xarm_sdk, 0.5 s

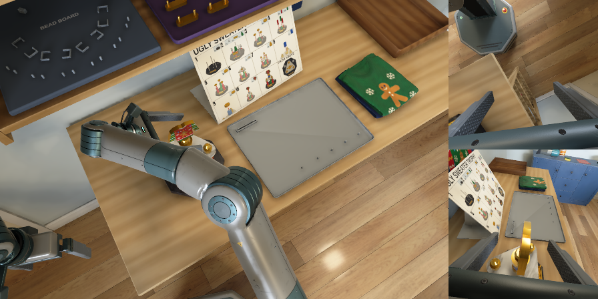R 680 -59 249, 24 -76 -60, -95 -30 0, 106. L 405 298 240, 0 0 -100, 0 100 0, 128. Base. Camera 238 -85 1054, 42 -7 -91, -19 -98 -1
right.set_servo_cartesian([680.0, -59.1, 249.0, 179.8, -53.1, -72.4])
right.set_gripper_position(702)
left.set_servo_cartesian([404.9, 298.4, 240.4, -180.0, -0.1, -179.9])
left.set_gripper_position(850)
base.move(0.0, 0.0, 0.0)

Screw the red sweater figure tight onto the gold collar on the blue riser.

right.set_servo_cartesian([684.9, -56.3, 249.6, 179.7, -53.3, -41.9])
left.set_servo_cartesian([404.6, 298.2, 240.5, -180.0, -0.1, -179.9])
